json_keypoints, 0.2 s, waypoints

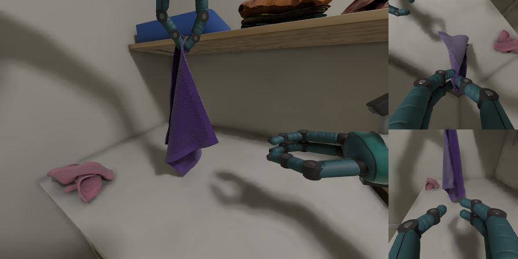R 443 -12 938, 11 95 -28, 99 -11 2, 23, tips 0 -20 145, 12 20 147, -12 19 147. L 466 193 1129, 23 10 -97, -52 86 -3, 0, tips 0 9 146, 12 -4 147, -12 -3 148. Base. Head 26 24. Camera 191 40 1073, 82 40 -41, 43 -90 0
{"right": {"points": [429.0, -126.6, 971.6, 421.3, -9.8, 937.4, 463.7, -14.6, 938.2], "thumb": [0.0, -20.4, 145.4], "index": [11.5, 19.6, 147.0], "middle": [-11.5, 19.0, 147.0]}, "left": {"points": [438.2, 181.0, 1245.5, 460.6, 201.8, 1129.1, 470.9, 184.7, 1129.7], "thumb": [0.0, 8.9, 146.3], "index": [11.5, -3.7, 147.5], "middle": [-11.5, -3.0, 147.8]}, "base": [0.0, 0.0, 0.000], "head": [0.450, 0.421]}

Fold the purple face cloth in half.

{"right": {"points": [428.1, -105.8, 964.4, 420.5, 12.0, 934.1, 462.8, 7.2, 934.7], "thumb": [0.0, -20.7, 145.5], "middle": [-11.5, 19.6, 147.0]}, "left": {"points": [437.8, 181.7, 1246.8, 461.0, 201.6, 1130.3, 470.7, 184.1, 1131.0], "thumb": [0.0, -3.6, 140.6], "index": [11.5, 6.4, 142.9], "middle": [-11.5, 7.0, 143.4]}}
